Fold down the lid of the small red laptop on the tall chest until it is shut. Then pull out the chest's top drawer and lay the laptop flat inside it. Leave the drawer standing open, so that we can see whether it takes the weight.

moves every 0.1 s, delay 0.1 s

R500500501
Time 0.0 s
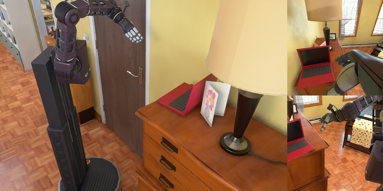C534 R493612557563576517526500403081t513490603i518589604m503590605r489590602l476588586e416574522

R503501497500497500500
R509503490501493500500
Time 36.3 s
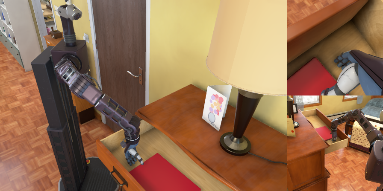C534 R491719438546578458441562551070t513500604i520585604m503579605r489579602l477577591e436633466

R490500513503500504500i499499500
R489500513502500503500i499498501
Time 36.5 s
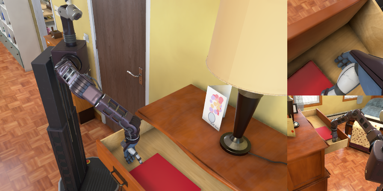C534 R489719440543581461438558553070t513500604i519585604m503579605r489579602l477577591e436633466

R489496513502500502500i499496501
R488482514i499495501e489482499
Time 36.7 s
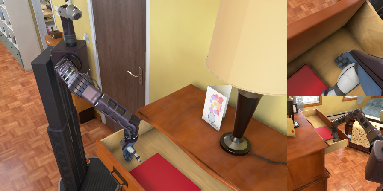C534 R487719442542583462437556554069t513500604i518584605m503579605r489579602l477577591e435632466

R488466515
R488456513499500499500i500497500
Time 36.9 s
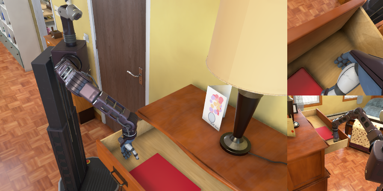C534 R485715445541583463437556554067t513500604i518581605m503579605r489579602l477577591e433629466

R489452509498500499500
R491450504497500498500e476473502
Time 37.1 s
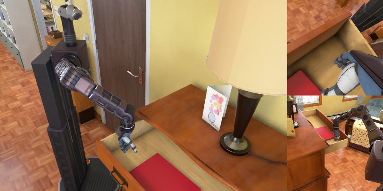C534 R483706447542582462437557554067t513500604i518579605m503579605r489579602l477578591e428623466

R494449500497500497500e477474504
R495448499496500497500
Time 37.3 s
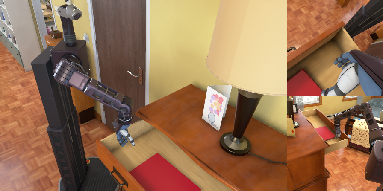C534 R481697447544581461438559552066t513500604i518578605m503579605r489579602l477578591e423618466

R496451499497500497500
R496462500497500498500e485485505
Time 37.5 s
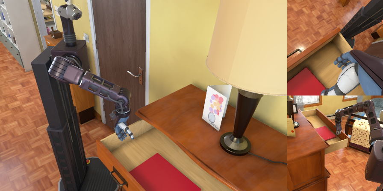C534 R480686447545579459440561551066t513500604i518578605m503579605r489579602l477578591e418612467

R497474500498501498500e492486507
R499486500
